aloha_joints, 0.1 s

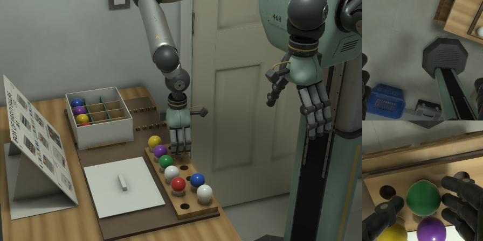R joints 73 46 -110 117 -66 -24 89, 372 -207 81, 0 0 -100, 36 93 0, 46, tips 0 -33 145, 23 31 147, 0 31 146, -23 31 147. L joints 151 55 -130 130 -81 32 -115, 396 296 446, 0 0 -100, 0 -100 0, 126, tips 0 76 145, 23 -74 147, 0 -74 147, -23 -74 147. Torso joints 873. Base. Camera 1145 987 1014, -47 -72 -51, -84 55 0
[2.629, 0.968, -2.261, 2.266, -1.419, 0.562, -2.002, 1.00, 0.000, 0.076, 0.145, 0.023, -0.074, 0.147, 0.000, -0.074, 0.147, -0.023, -0.074, 0.147, 1.281, 0.799, -1.912, 2.040, -1.153, -0.422, 1.552, 0.37, 0.000, -0.033, 0.145, 0.023, 0.031, 0.147, 0.000, 0.031, 0.146, -0.023, 0.031, 0.147, 0.873, 0.000, 0.000, 0.000]

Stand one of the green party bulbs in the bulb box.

[2.629, 0.968, -2.261, 2.266, -1.419, 0.562, -2.002, 1.00, 0.000, 0.076, 0.145, 0.023, -0.074, 0.147, 0.000, -0.074, 0.147, -0.023, -0.074, 0.147, 1.281, 0.800, -1.912, 2.041, -1.153, -0.422, 1.552, 0.33, 0.000, -0.029, 0.145, 0.023, 0.027, 0.147, 0.000, 0.029, 0.146, -0.023, 0.027, 0.147, 0.873, 0.000, 0.000, 0.000]
